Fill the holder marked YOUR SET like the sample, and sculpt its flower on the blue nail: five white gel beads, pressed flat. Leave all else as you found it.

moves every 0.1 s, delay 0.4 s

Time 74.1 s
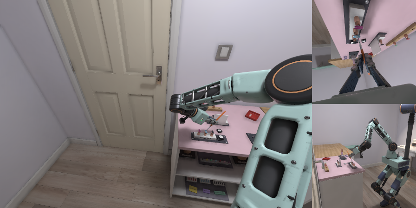C535 R583618375578557524471500596007e574528302

hold
hold
hold
hold
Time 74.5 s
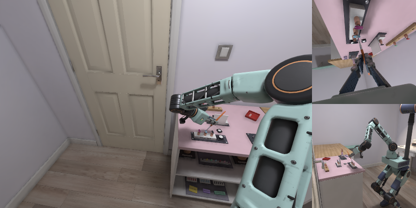C535 R583618375578557524471500596007e575528302

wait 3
R500498500
R500494500
R501492502
R501493503
R500495503
R500496502
hold
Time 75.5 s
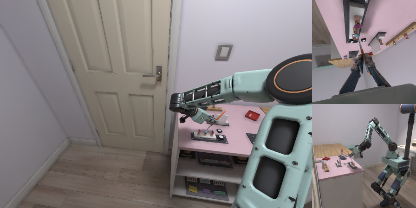C535 R583616375578557524471500596007e574528301

hold
R500500500
hold
hold
